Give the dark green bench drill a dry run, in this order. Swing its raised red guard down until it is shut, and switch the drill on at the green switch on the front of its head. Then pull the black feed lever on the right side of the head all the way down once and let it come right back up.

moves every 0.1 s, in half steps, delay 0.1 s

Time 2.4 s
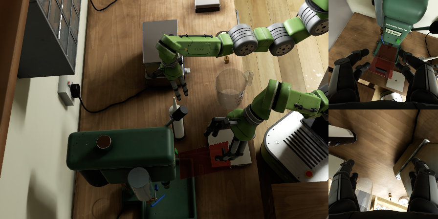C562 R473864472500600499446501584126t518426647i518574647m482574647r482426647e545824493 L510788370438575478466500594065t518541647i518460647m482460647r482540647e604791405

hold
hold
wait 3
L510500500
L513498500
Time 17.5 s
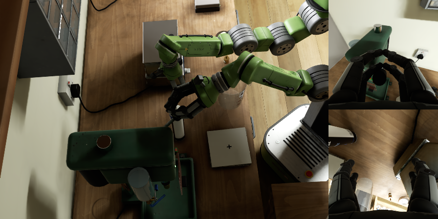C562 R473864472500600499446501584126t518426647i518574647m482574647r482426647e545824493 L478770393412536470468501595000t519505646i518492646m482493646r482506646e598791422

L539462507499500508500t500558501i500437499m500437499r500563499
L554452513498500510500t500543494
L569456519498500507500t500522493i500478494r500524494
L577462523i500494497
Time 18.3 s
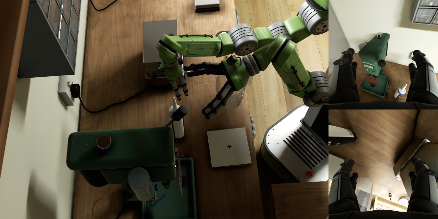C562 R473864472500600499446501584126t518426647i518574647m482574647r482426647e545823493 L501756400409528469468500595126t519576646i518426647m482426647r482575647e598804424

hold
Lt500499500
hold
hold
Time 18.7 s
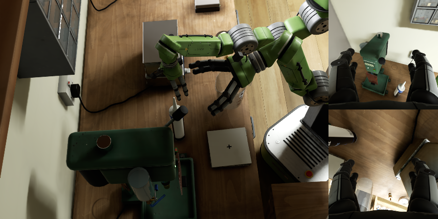C562 R473864472500600499446501584126t518426647i518574647m482574647r482426647e545824493 L503755400409529469468500595126t519574647i518426646m482426647r482573647e598804424

hold
hold
L502498499
hold
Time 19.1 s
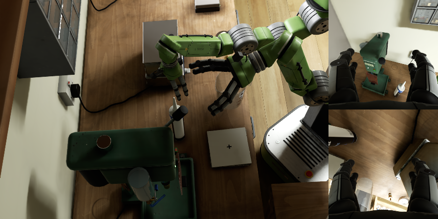C562 R473864472500600499446501584126t518426647i518574647m482574647r482426647e545824493 L503755400409529469468500595126t519574646i518426646m482426647r482573647e598804424

hold
hold
hold
hold
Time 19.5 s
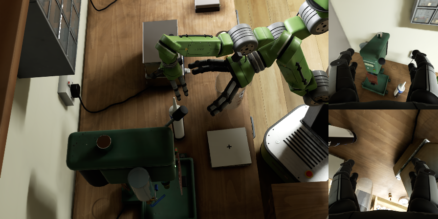C562 R473864472500600499446501584126t518426647i518574647m482574647r482426647e545824493 L502755400409529469468500595126t519574646i518426646m482426647r482573647e598804424

hold
hold
hold
hold
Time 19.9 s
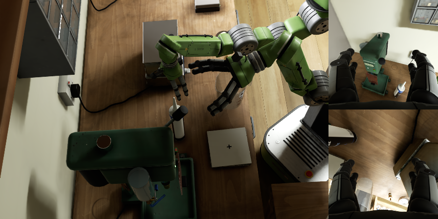C562 R473864472500600499446501584126t518426647i518574647m482574647r482426647e545824493 L502755400409529469468500595126t519574646i518426646m482426647r482573647e598804424

hold
hold
hold
hold
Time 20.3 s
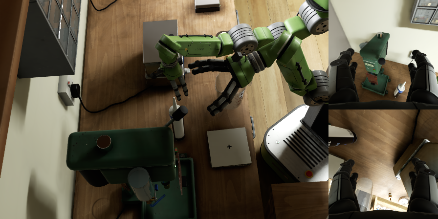C562 R473864472500600499446501584126t518426647i518574647m482574647r482426647e545824493 L502755400409529469468500595126t519574646i518426646m482426647r482573647e598804424

hold
hold
hold
hold
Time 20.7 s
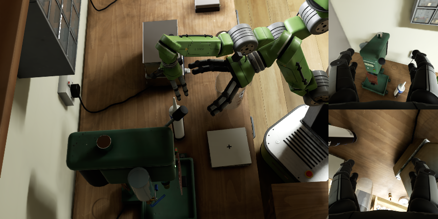C562 R473864472500600499446501584126t518426647i518574647m482574647r482426647e545824493 L502755400409529469468500595126t519574646i518426646m482426647r482573647e598804424

hold
hold
hold
hold
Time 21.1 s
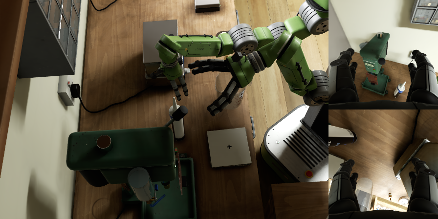C562 R473864472500600499446501584126t518426647i518574647m482574647r482426647e545824493 L502755400409529469468500595126t519574646i518426646m482426647r482573647e598804424

done
